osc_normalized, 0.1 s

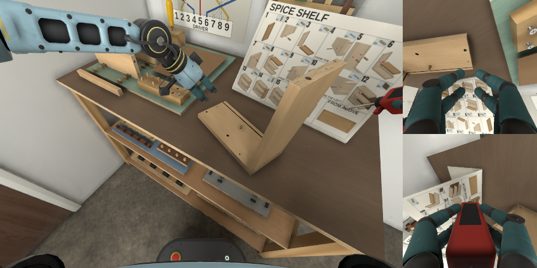R 364 -402 217, 64 0 -76, -59 64 -49, 29, tips 19 -22 129, 19 24 130, -19 26 130, -19 -25 130. L 546 -18 99, 27 -55 -79, 91 42 1, 17, tips 18 17 131, 19 -16 131, -19 -16 131, -19 16 131. Base. Head 0 52. Camera 128 -2 415, 61 0 -79, 0 -100 0

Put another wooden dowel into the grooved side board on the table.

[0.000, 0.000, 0.000, 0.000, 0.000, 0.000, 0.74, 0.000, 0.000, 0.000, 0.000, 0.000, 0.000, 0.000, 0.000, 0.000, 0.000, 0.000, 0.000, 0.075, 0.120, 0.013, 0.013, 0.010, -0.052, 0.70, 0.000, 0.000, 0.000, 0.000, 0.000, 0.000, 0.000, 0.000, 0.000, 0.000, 0.000, 0.000, 0.000, 0.000, 0.000, 0.000, 0.000]
